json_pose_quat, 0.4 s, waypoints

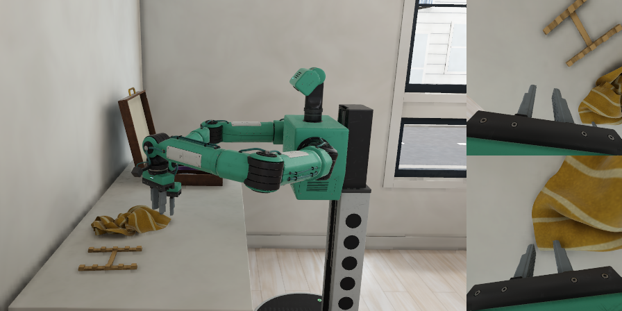R 639 110 43, 0 1 -100, 98 -21 0, 31. L 622 391 174, 1 -1 -100, 71 -70 1, 28. Base. Camera 405 1667 686, -2 -97 -25, -100 1 2
{"right": {"position": [0.639, 0.110, 0.043], "rotation": [0.003, -0.776, -0.630, -0.001], "gripper": 0.031}, "left": {"position": [0.622, 0.391, 0.174], "rotation": [0.004, 0.922, 0.388, 0.002], "gripper": 0.028}, "base": [0.000, 0.000, 0.000]}

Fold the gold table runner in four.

{"right": {"position": [0.644, 0.110, 0.018], "rotation": [0.005, -0.776, -0.630, 0.001]}, "left": {"rotation": [0.005, 0.922, 0.387, 0.002]}}
